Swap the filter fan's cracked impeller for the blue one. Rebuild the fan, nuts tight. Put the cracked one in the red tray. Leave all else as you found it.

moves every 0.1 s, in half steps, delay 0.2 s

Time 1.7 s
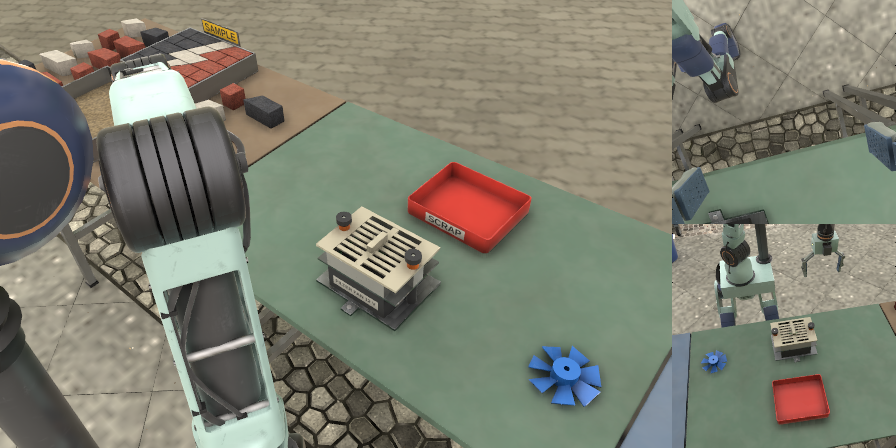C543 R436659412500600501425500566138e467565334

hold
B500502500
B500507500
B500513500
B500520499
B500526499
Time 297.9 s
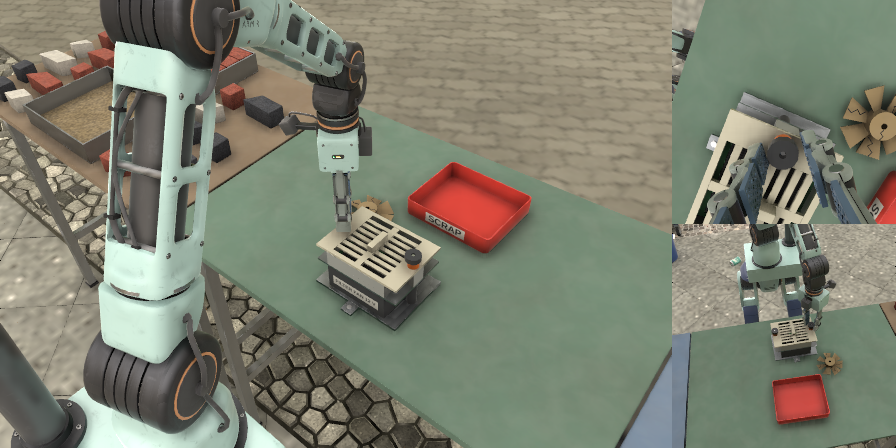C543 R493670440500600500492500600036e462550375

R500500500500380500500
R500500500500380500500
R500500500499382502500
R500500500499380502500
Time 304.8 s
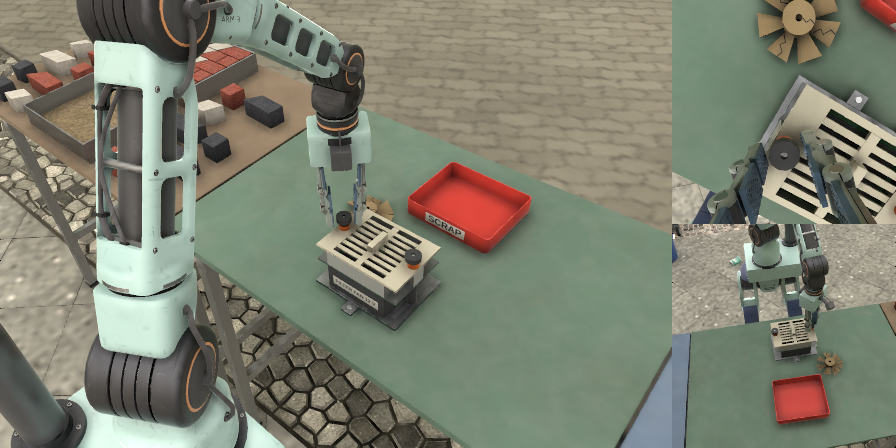C543 R493670440500600500598500519036e455551378

R500500500499382502500
R501500498499380502500
R500500500502380501500
R500500500502380501500
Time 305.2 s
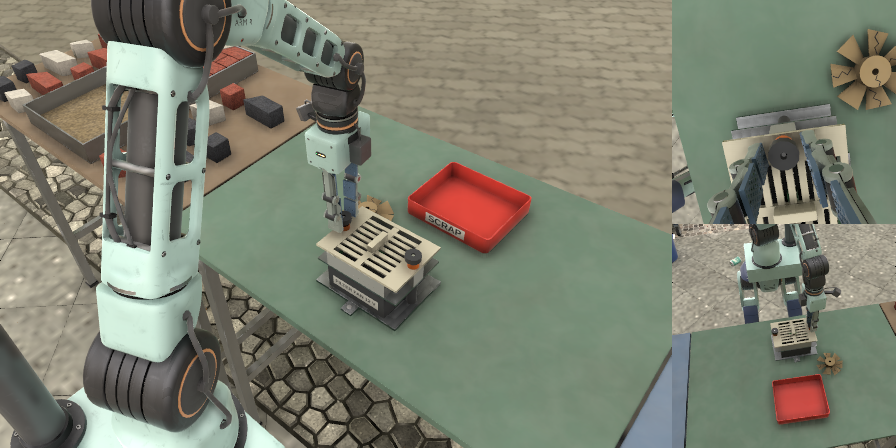C543 R493670440500600500547500588036e459550376

R501500498500380500500
R500502500500382500500
R500500500500380500500
R500500500500380500500
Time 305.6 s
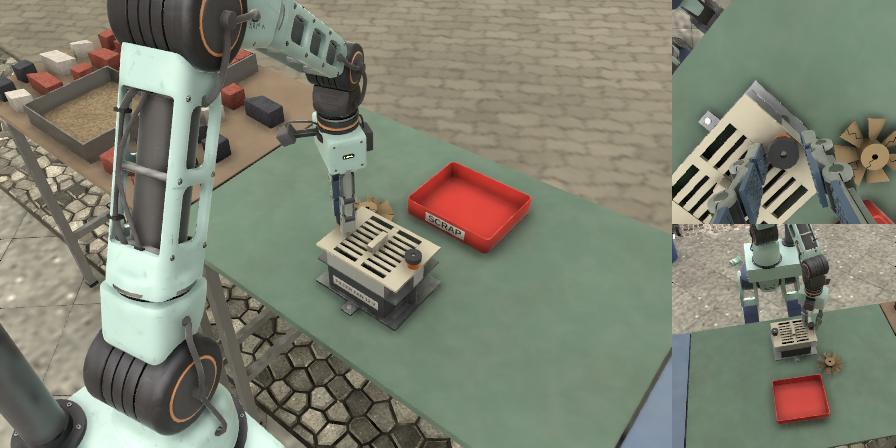C543 R493670440500600500460500592036e463550374

R500500500500382500500
R500500500500380500500
R500500500500380500500
R500500500499380502500
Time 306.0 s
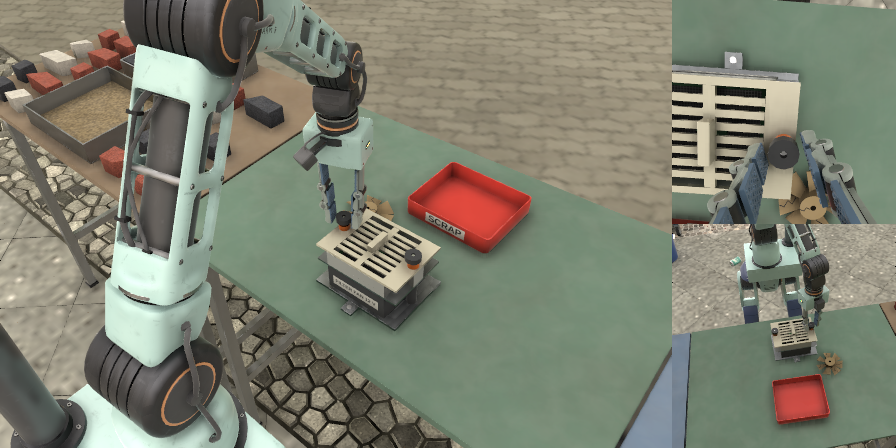C543 R493670440500600500404500526036e467551372

R501500498499380502500
R502500501502380501500
R500500500502380501500
R501500498500382500500
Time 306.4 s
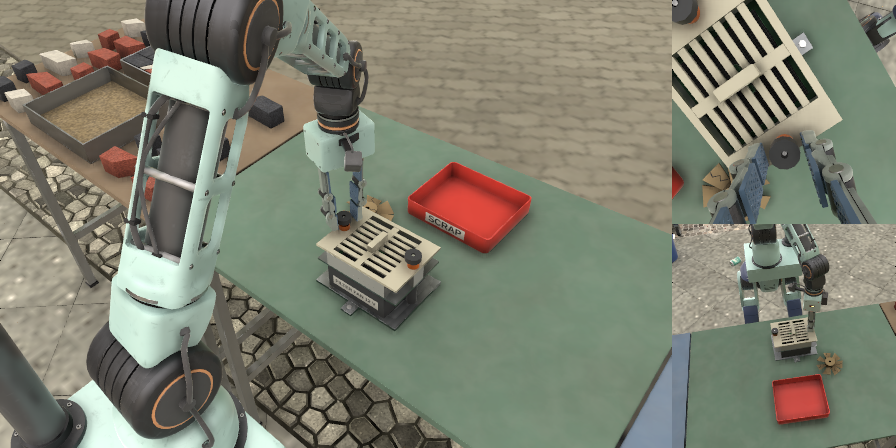C543 R493670440500600500420500440036e472551370

R501500498500382500500e531508487
R500500500502382501500
R500502500502382501500
R500500500500382500500
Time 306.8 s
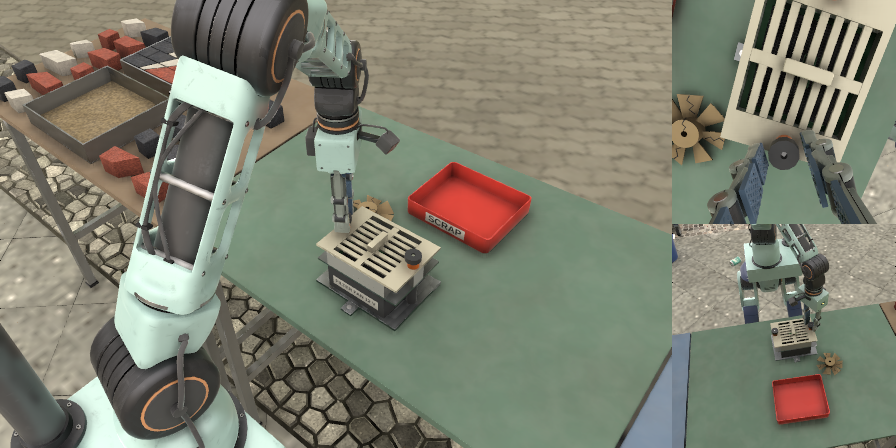C543 R493670440500600500496500400036e477552368

R500500500500380500500
R502500501502380501500
R500502500502406501500
R500500500500456500500
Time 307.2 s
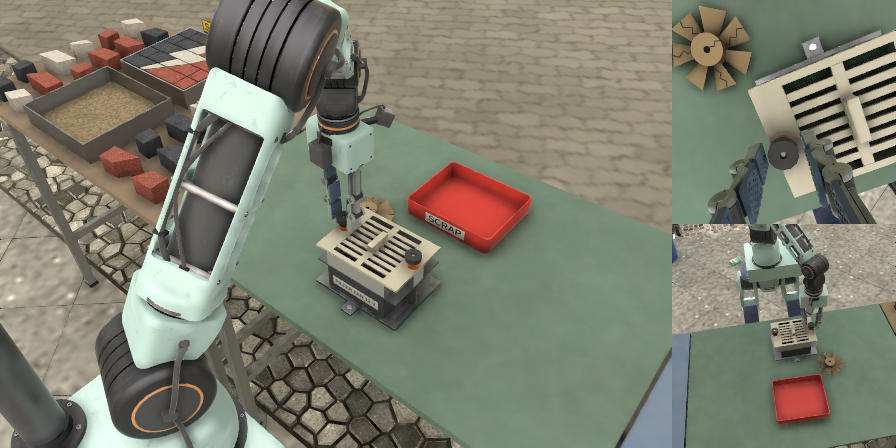C543 R493670440500600500576500435036e484555365

hold
R500500500500500500500
hold
R500500500500500500482
hold
